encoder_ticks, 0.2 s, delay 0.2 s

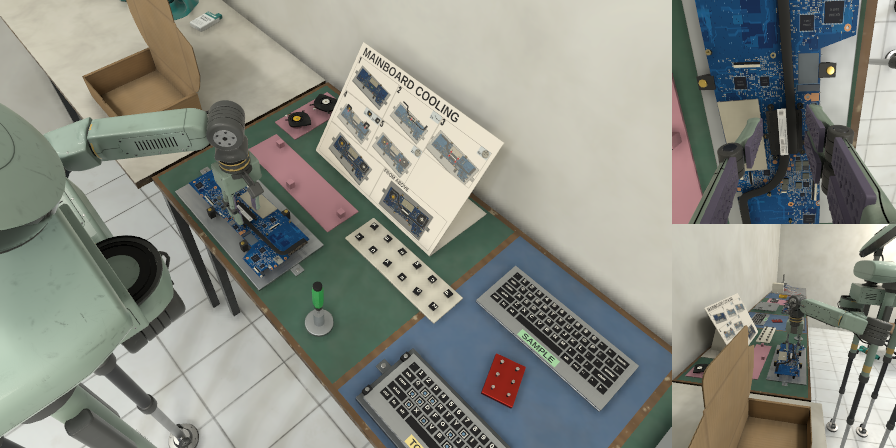R joints -97 96 77 132 77 95 56, 523 174 75, -1 0 -100, -100 4 0, 39. Torso joints 616. Base. Camera 227 -494 974, 38 45 -81, 76 -65 0
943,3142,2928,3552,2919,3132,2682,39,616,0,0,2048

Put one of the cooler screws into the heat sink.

1070,3181,2917,3563,2883,3110,2540,12,616,0,0,2048
